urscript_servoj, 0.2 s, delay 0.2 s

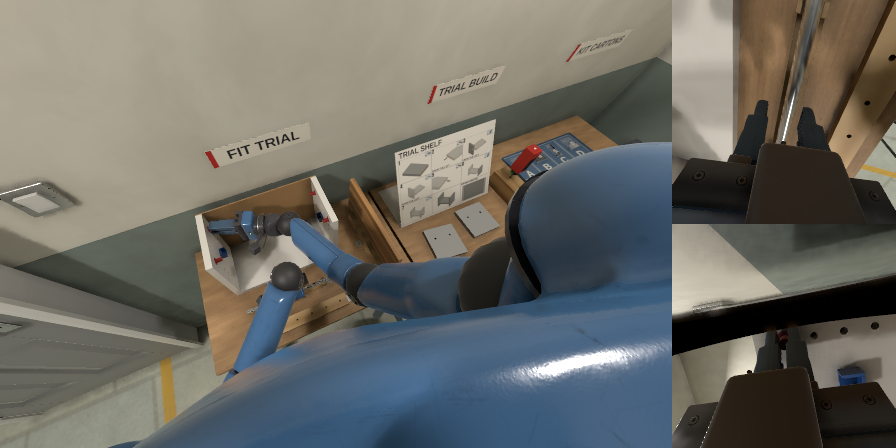R joints -21 19 59 100 -50 -15, 584 153 214, 34 94 1, 0 1 -100, 11. L joints -41 -5 101 -6 -89 -49, 366 -2 59, 17 0 -98, -98 0 -17, 34. Torso joints 801. Base. Camera 92 -31 891, 46 -20 -87, -40 -92 0
servoj([-0.3616, 0.3354, 1.0274, 1.7497, -0.8807, -0.2689]) # right
rq_move(226) # right
servoj([-0.7146, -0.0835, 1.7658, -0.1103, -1.5456, -0.8595]) # left
rq_move(162) # left
set_torso([0.801])
set_base([0.000, 0.000, 0.0000])

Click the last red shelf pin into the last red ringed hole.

servoj([-0.3459, 0.3284, 1.0405, 1.7405, -0.9020, -0.2591]) # right
rq_move(254) # right
servoj([-0.7230, -0.0851, 1.6801, -0.1153, -1.4620, -0.8420]) # left
set_base([0.000, 0.001, 0.0021])
